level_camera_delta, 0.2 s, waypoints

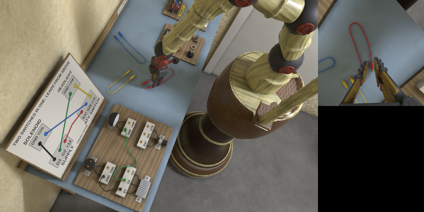R 159 1174 639, 0 100 0, 39 0 -92, 21. Base. Camera 2127, 14 91 39, 99 -15 0

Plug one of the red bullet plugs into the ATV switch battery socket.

R498507498500498500500 B500500500
